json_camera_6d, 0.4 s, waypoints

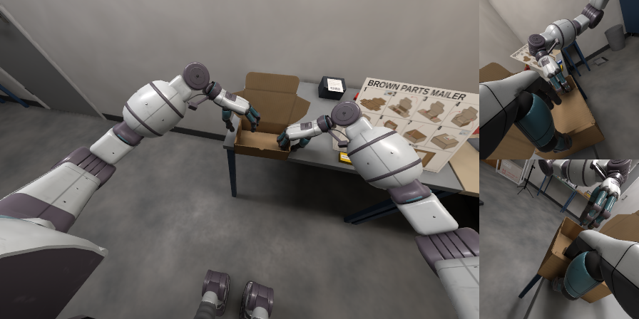R 212 -46 712, -15 51 85, -97 -23 -4, 4, tips 23 47 151, 30 70 154, 6 71 153. L 11 -133 666, 21 55 81, -97 1 25, 68, tips 21 -13 153, 30 -102 155, 6 -102 154. Base. Camera 1380, 0 -54 -84
{"right": {"position": [0.212, -0.046, 0.712], "rotation": [-0.178, 0.830, -0.529, -0.972, -0.232, -0.036], "gripper": 0.004, "thumb": [0.023, 0.047, 0.151], "index": [0.030, 0.070, 0.154], "middle": [0.006, 0.071, 0.153]}, "left": {"position": [0.011, -0.133, 0.666], "rotation": [-0.127, 0.834, -0.537, -0.969, 0.011, 0.245], "gripper": 0.068, "thumb": [0.021, -0.013, 0.153], "index": [0.030, -0.102, 0.155], "middle": [0.006, -0.102, 0.154]}, "base": [0.000, 0.000, 0.000]}

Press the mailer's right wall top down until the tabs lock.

{"right": {"position": [0.212, -0.042, 0.717], "rotation": [-0.179, 0.828, -0.531, -0.972, -0.232, -0.035], "gripper": 0.000, "thumb": [0.024, 0.064, 0.144], "index": [0.030, 0.059, 0.149], "middle": [0.007, 0.064, 0.150]}, "left": {"position": [0.111, -0.141, 0.672], "rotation": [0.056, 0.798, -0.600, -0.945, 0.237, 0.227], "gripper": 0.090, "thumb": [0.021, -0.002, 0.153], "index": [0.030, -0.113, 0.155], "middle": [0.006, -0.113, 0.154]}, "base": [0.000, 0.000, -0.001]}
